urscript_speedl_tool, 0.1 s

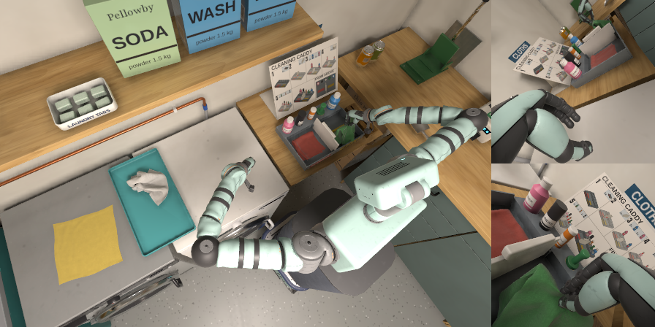R 558 1106 694, -1 100 2, -68 -2 74, 0, tips 12 30 105, 18 41 105, 4 42 106. L 62 1073 424, 4 100 8, -48 8 -87, 30, tips 13 -18 104, 18 -60 105, 3 -61 105. Base. Camera 1234, 4 92 39, 100 -4 0

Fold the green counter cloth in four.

speedl(in_tool([-0.008, 0.043, 0.030, 0.02, 0.02, 0.12]), a=5) # right
rq_move(254) # right
set_thumb([0.000, 0.000, 0.000]) # right
set_index([0.000, 0.000, 0.000]) # right
set_middle([0.000, 0.000, 0.000]) # right
speedl(in_tool([0.000, 0.000, 0.000, 0.00, 0.00, 0.00]), a=5) # left
rq_move(159) # left
set_thumb([0.000, 0.000, 0.000]) # left
set_index([0.000, 0.000, 0.000]) # left
set_middle([0.000, 0.000, 0.000]) # left
set_base([0.000, 0.000, 0.00])
